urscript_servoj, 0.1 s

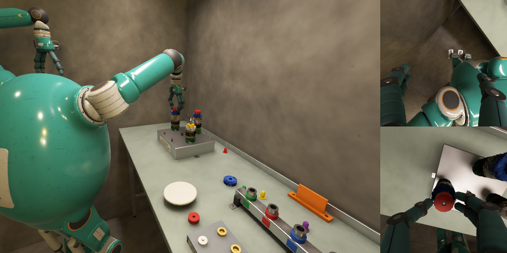R joints 120 46 -119 60 131 -78 137, 589 -216 218, 1 1 -100, -38 -92 -1, 41, tips 0 -29 145, 12 29 147, -12 29 146. L joints 35 137 20 119 -25 101 -45, 189 266 427, 0 0 -100, 0 -100 0, 126, tips 0 75 145, 12 -74 147, -12 -74 147. Torso joints 482. Base. Camera -442 -690 489, 89 32 -33, 35 -94 3
servoj([2.0979, 0.8066, -2.0713, 1.0398, 2.2892, -1.3573, 2.3946]) # right
rq_move(172) # right
set_thumb([0.000, -0.029, 0.145]) # right
set_index([0.012, 0.029, 0.147]) # right
set_middle([-0.012, 0.029, 0.146]) # right
servoj([0.6125, 2.3865, 0.3518, 2.0800, -0.4365, 1.7703, -0.7870]) # left
rq_move(0) # left
set_thumb([0.000, 0.075, 0.145]) # left
set_index([0.012, -0.074, 0.147]) # left
set_middle([-0.012, -0.074, 0.147]) # left
set_torso([0.482])
set_base([0.000, 0.000, 0.0000])

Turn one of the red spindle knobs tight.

servoj([2.0539, 0.8198, -1.9794, 1.0309, 2.2186, -1.3952, 1.9366]) # right
rq_move(164) # right
set_thumb([0.000, -0.030, 0.145]) # right
set_index([0.012, 0.031, 0.147]) # right
set_middle([-0.012, 0.031, 0.146]) # right
servoj([0.6076, 2.3881, 0.3516, 2.0803, -0.4372, 1.7678, -0.7893]) # left
set_base([0.000, 0.000, 0.0001])
